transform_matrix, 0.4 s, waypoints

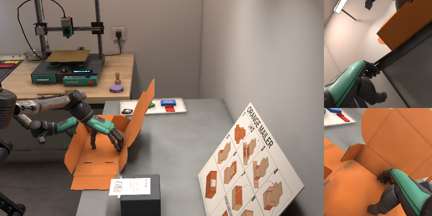R 533 -24 877, 1 0 -100, 100 -2 1, 76, tips 15 0 124, 21 92 126, 4 90 125, -12 93 121, -28 94 107. L 432 195 809, 77 11 -62, -62 -8 -78, 56, tips 15 -11 124, 21 -82 125, 4 -82 125, -13 -83 121, -28 -85 109. Base. Camera 691 -1222 1571, 4 91 -41, 100 -4 -1
right matrix: 0.016 1.000 0.011 0.533 1.000 -0.016 0.005 -0.024 0.005 0.011 -1.000 0.877; gripper: 0.076; thumb: 0.015 0.000 0.124; index: 0.021 0.092 0.126; middle: 0.004 0.090 0.125; ring: -0.012 0.093 0.121; little: -0.028 0.094 0.107
left matrix: 0.139 -0.618 0.774 0.432 -0.990 -0.079 0.115 0.195 -0.010 -0.782 -0.623 0.809; gripper: 0.056; thumb: 0.015 -0.011 0.124; index: 0.021 -0.082 0.125; middle: 0.004 -0.082 0.125; ring: -0.013 -0.083 0.121; little: -0.028 -0.085 0.109
base: 0.000 0.000 0.000

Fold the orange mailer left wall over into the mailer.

right matrix: 0.013 1.000 -0.008 0.530 1.000 -0.013 0.000 -0.025 0.000 -0.008 -1.000 0.863; gripper: 0.077; thumb: 0.015 0.001 0.124; index: 0.021 0.093 0.126; middle: 0.005 0.094 0.127; ring: -0.012 0.092 0.121; little: -0.027 0.095 0.107
left matrix: 0.139 -0.691 0.709 0.448 -0.990 -0.090 0.106 0.185 -0.009 -0.717 -0.697 0.871; thumb: 0.015 -0.012 0.124; index: 0.021 -0.083 0.125; middle: 0.004 -0.083 0.125
